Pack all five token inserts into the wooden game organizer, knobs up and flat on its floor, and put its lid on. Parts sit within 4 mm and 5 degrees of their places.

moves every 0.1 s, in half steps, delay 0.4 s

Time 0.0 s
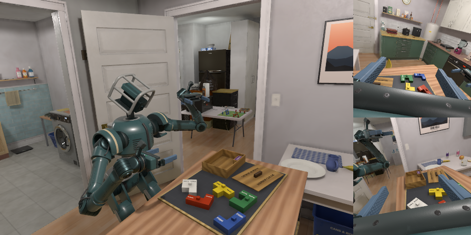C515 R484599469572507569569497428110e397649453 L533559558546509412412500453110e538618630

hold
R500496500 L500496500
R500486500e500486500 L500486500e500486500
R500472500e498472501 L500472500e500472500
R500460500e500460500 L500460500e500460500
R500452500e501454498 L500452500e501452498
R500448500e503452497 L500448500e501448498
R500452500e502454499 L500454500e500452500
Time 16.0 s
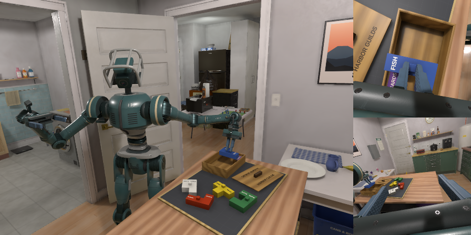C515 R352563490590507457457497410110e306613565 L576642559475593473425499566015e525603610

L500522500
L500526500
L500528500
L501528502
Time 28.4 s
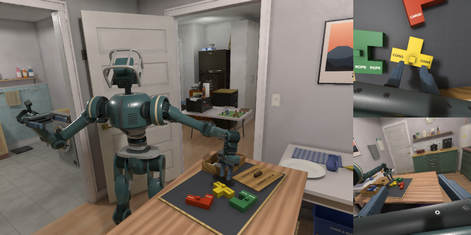C515 R352563490590507457457497410110e306613565 L555647492482598488447500585036e544608569

L498506499
L496516499
L495530497
L493540496
L492540494
L493534496500500500490
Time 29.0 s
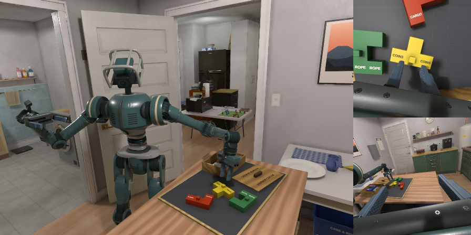C515 R352563490590507457457497410110e306613565 L555648491482598488447500585036e544608569

L496522499
L498510499
L500504500
hold
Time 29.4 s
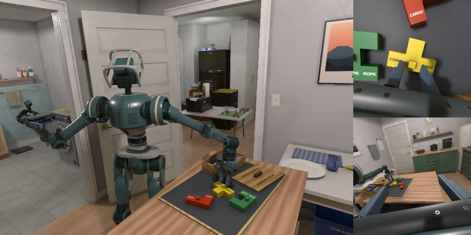C515 R352563490590507457457497410110e306613565 L553655490482598488447500585036e543610569

hold
L500498500500500500482
hold
hold
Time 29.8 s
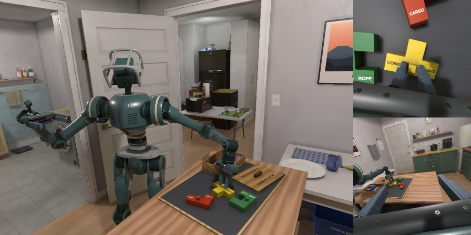C515 R352563490590507457457497410110e306613565 L553659490482598488447500585026e543610569

hold
hold
hold
hold
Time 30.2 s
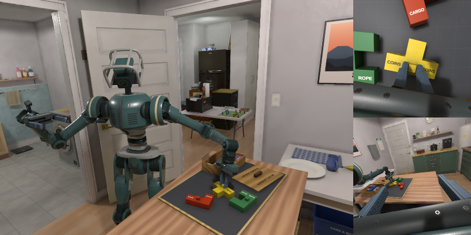C515 R352563490590507457457497410110e306613565 L553658490482598488447500585016e543610569

hold
L500492506500496500500
L501478518499488498500
L501452545500468500500
L500428572500450500500
L499422593500436500500e459518579
L502432603500426500500e446524580
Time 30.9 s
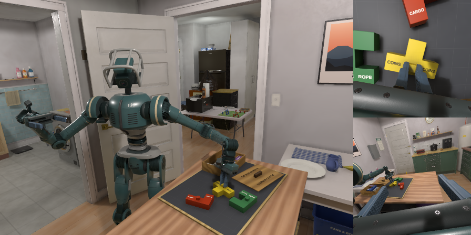C515 R352563490590507457457497410110e306613565 L553657491482598488445500584016e543610570

L503458607501422502500
L501482607501424502500
L501496607502424501500
L501500607502424501500
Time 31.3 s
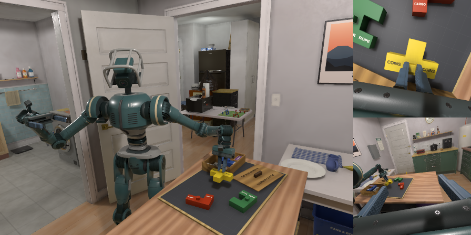C515 R352563490590507457457497410110e306613565 L553643507489598481417501556016e538612583

L501500607500424500500e413522554
L501500607500424500500e414506558
L500502605500424500500e419486560
L504502602500426500500
